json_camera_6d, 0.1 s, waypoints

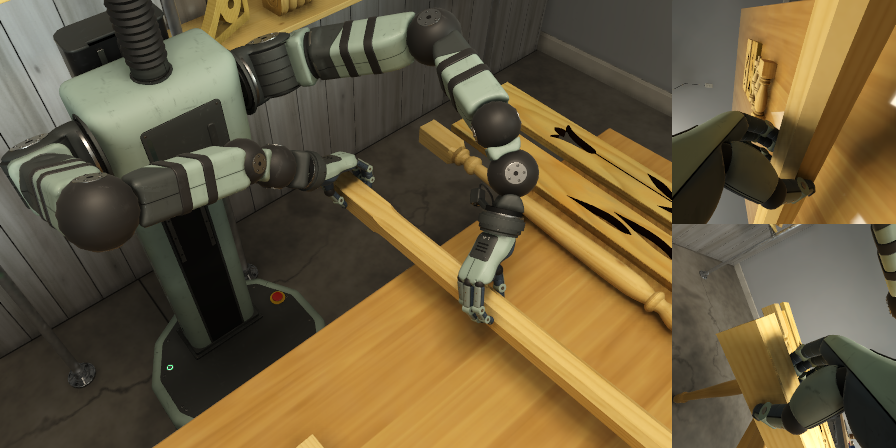R 29 -58 1051, 43 60 67, 58 -75 30, 37, tips 13 13 104, 16 63 105, 2 62 105, -11 61 102. L 229 122 881, 34 84 43, 77 -50 38, 36, tips 13 -13 105, 18 -62 105, 4 -62 106, -11 -62 102. Camera 1745, -6 -66 -75
{"right": {"position": [0.029, -0.058, 1.051], "rotation": [-0.686, -0.259, 0.680, 0.584, -0.754, 0.301], "gripper": 0.037, "thumb": [0.013, 0.013, 0.104], "index": [0.016, 0.063, 0.105], "middle": [0.002, 0.062, 0.105], "ring": [-0.011, 0.061, 0.102]}, "left": {"position": [0.229, 0.122, 0.881], "rotation": [-0.538, -0.202, 0.818, 0.774, -0.504, 0.384], "gripper": 0.036, "thumb": [0.013, -0.013, 0.105], "index": [0.018, -0.062, 0.105], "middle": [0.004, -0.062, 0.106], "ring": [-0.011, -0.062, 0.102]}}

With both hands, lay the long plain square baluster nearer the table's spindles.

{"right": {"position": [-0.015, -0.045, 1.048], "rotation": [-0.686, -0.264, 0.678, 0.586, -0.752, 0.301], "gripper": 0.023, "thumb": [0.014, 0.052, 0.089], "index": [0.017, 0.040, 0.098], "middle": [0.003, 0.050, 0.101], "ring": [-0.010, 0.055, 0.102]}, "left": {"position": [0.184, 0.129, 0.876], "rotation": [-0.543, -0.200, 0.816, 0.772, -0.502, 0.390], "gripper": 0.022, "thumb": [0.017, -0.053, 0.089], "index": [0.017, -0.039, 0.098], "middle": [0.003, -0.050, 0.101], "ring": [-0.011, -0.056, 0.101]}}
